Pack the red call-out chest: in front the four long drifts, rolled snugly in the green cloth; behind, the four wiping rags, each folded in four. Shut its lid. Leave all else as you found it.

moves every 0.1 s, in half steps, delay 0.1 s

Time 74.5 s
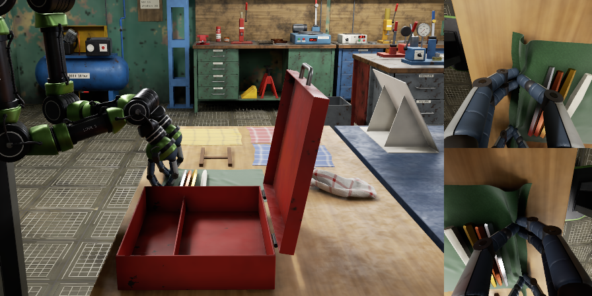C516 R454635616500600500400500502000t500494646i512505647m488506647e357590584 L454635656500600500600500499000t500507646i512493647m488494648e359590694

Rm500472484 Lt500467476i500528483m500527483
L500504502500500500500t500469478i500527484m500526484
hold
hold
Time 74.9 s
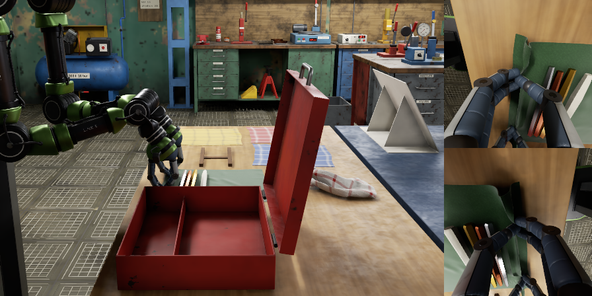C516 R454635616500600500400500502000t500496645i512504647m488504647e357590584 L454635656500600500600500498000t500503644i512495646m488497646e359590694

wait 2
R498500500 L500498502
R500492500 L501492502
R504484499 L503482503
R509476498 L508476502
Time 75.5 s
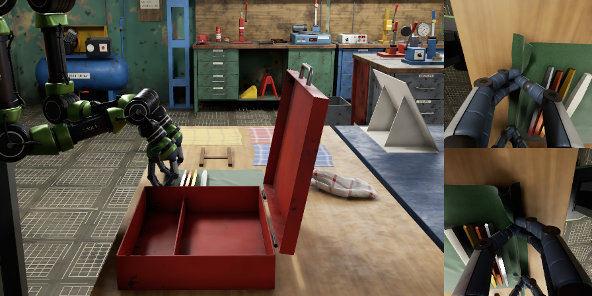C516 R454634616500600500400500502000t500496645i512503647m488504647e357590585 L455634656500600500600500498000t500503644i512495646m488497646e360590694

R513470499501500502500 L514470502501500504500
R517470498500498506500 L518470501500500506500
R523472498500498508500 L522472502500500508500
R527476499500500508500 L527476501500500508500
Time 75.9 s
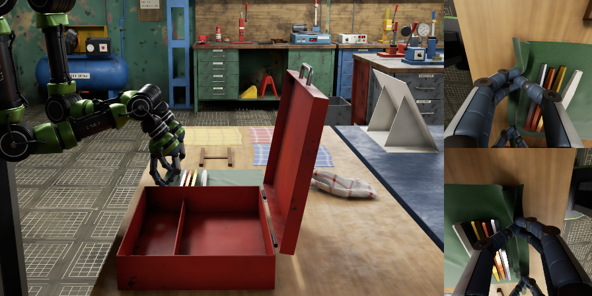C516 R456631616499600500400499502000t500496645i512503647m488504647e360590586 L456630656498600500600501498000t500501643i512495646m488497646e362590692

R529478499499500510500 L529480501501500511500
R529482499499500510500 L531482500501500511500
R532484498499500512500 L531484500501500513500
R532486498499500512500 L532486502501500511500
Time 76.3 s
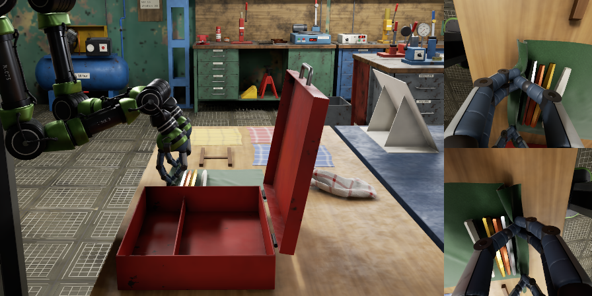C516 R460627616493600500400493501000t500496645i512503647m488504647e367589588 L461627656493600500600507498000t500501643i512495646m488497646e369589690

R527490499499500510500 L529488501499500510500
R521492499500500508500 L522492502500500508500
R513494499 L512494501
L506496501
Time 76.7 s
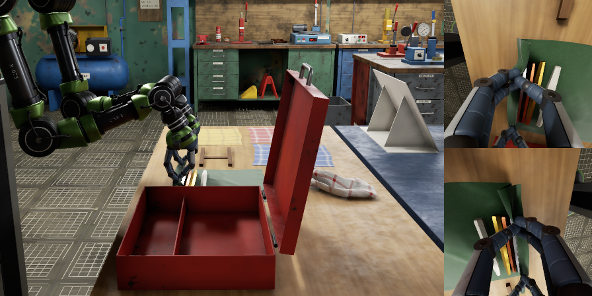C516 R465626616487599500401487501000t500496645i512503647m488504647e375588590 L466625656487599500599513498000t500501643i512495646m488497646e377588687

hold
hold
hold
R502500499 L502500500
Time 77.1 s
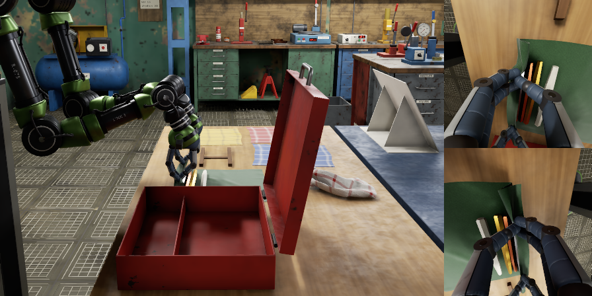C516 R466625616486599500401486501000t500496645i512503647m488504647e376588591 L467625656486599500599514498000t500501643i512495646m488497646e378587687

R509502498 L508502502
R515504498500500502500 L514502502500500502500
R519504499501500504500 L520504501
R521504499 L522504502501500504500
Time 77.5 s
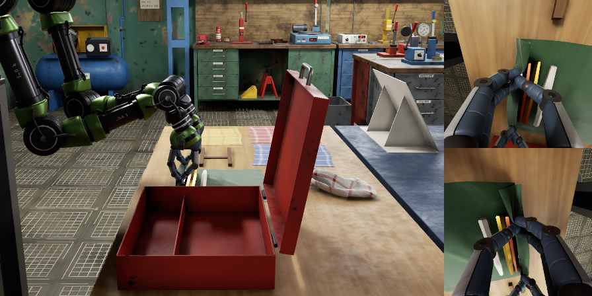C516 R468626616485599500401485501000t500496645i512503647m488504647e377587591 L468625656485599500599515498000t500501643i512495646m488497646e379587686

R523504500501502504500 L522506502501500504500
R523506500 L525506500501500504500
R525506498499500504500 L525506500501500504500
R525506498499500506500 L525506500500500506500t500473480
